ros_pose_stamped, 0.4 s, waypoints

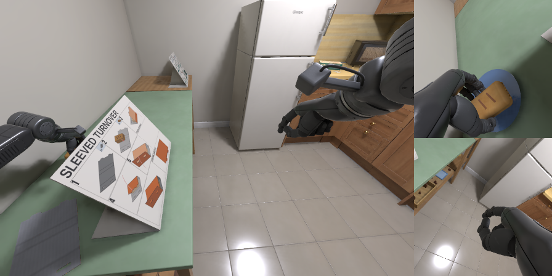R 431 -207 1069, 0 0 -100, 100 0 0, 0, tips 33 78 94, 29 110 121, 5 40 64, -10 38 59, -22 38 55. L 634 536 863, -2 14 -99, -98 -18 -1, 48, tips 15 -16 125, 21 -79 126, 4 -78 126, -13 -79 122, -27 -75 109. Base. Camera 164 1 1287, 80 0 -60, 0 -100 0
right_pose: {position: {x: 0.4311, y: -0.2068, z: 1.0686}, orientation: {x: -0.707, y: -0.707, z: 0.001, w: 0.001}}
right_gripper: {position: 0.0000}
right_thumb: {thumb_x: 0.0329, thumb_y: 0.0778, thumb_z: 0.0942}
right_index: {index_x: 0.0287, index_y: 0.1097, index_z: 0.1210}
right_middle: {middle_x: 0.0054, middle_y: 0.0404, middle_z: 0.0638}
right_ring: {ring_x: -0.0098, ring_y: 0.0381, ring_z: 0.0588}
right_little: {little_x: -0.0219, little_y: 0.0375, little_z: 0.0550}
left_pose: {position: {x: 0.6344, y: 0.5359, z: 0.8629}, orientation: {x: -0.765, y: 0.640, z: 0.053, w: 0.049}}
left_gripper: {position: 0.0479}
left_thumb: {thumb_x: 0.0149, thumb_y: -0.0157, thumb_z: 0.1246}
left_index: {index_x: 0.0209, index_y: -0.0789, index_z: 0.1257}
left_middle: {middle_x: 0.0039, middle_y: -0.0784, middle_z: 0.1257}
left_ring: {ring_x: -0.0125, ring_y: -0.0792, ring_z: 0.1219}
left_little: {little_x: -0.0274, little_y: -0.0751, little_z: 0.1093}
base: {forward: 0.0000, left: 0.0000, turn_left: 0.000}

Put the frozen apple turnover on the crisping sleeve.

right_pose: {position: {x: 0.4310, y: -0.2066, z: 1.0687}, orientation: {x: -0.707, y: -0.707, z: 0.001, w: 0.001}}
right_thumb: {thumb_x: 0.0329, thumb_y: 0.0777, thumb_z: 0.0942}
right_index: {index_x: 0.0288, index_y: 0.1097, index_z: 0.1209}
right_middle: {middle_x: 0.0054, middle_y: 0.0404, middle_z: 0.0637}
right_ring: {ring_x: -0.0099, ring_y: 0.0381, ring_z: 0.0587}
right_little: {little_x: -0.0217, little_y: 0.0373, little_z: 0.0550}
left_pose: {position: {x: 0.5589, y: 0.5024, z: 0.8627}, orientation: {x: -0.765, y: 0.640, z: 0.054, w: 0.046}}
left_gripper: {position: 0.0322}
left_thumb: {thumb_x: 0.0142, thumb_y: -0.0205, thumb_z: 0.1238}
left_index: {index_x: 0.0209, index_y: -0.0765, index_z: 0.1256}
left_middle: {middle_x: 0.0040, middle_y: -0.0748, middle_z: 0.1249}
left_ring: {ring_x: -0.0126, ring_y: -0.0795, ring_z: 0.1218}
left_little: {little_x: -0.0273, little_y: -0.0742, little_z: 0.1093}
